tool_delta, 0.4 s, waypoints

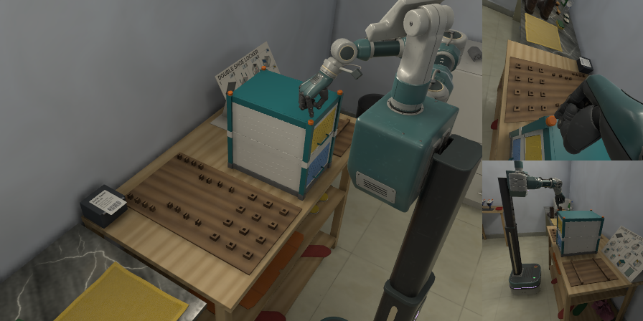R 233 833 1238, 0 100 -1, -91 0 -42, 0, tips 21 44 80, 18 48 125, 6 44 75, -10 40 67, -22 38 60. Base. Camera 2010, 0 64 77, 100 0 0

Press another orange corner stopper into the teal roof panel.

R499500504500500500500t500500500i499501501m500500500r500500500l501500501 B500500500
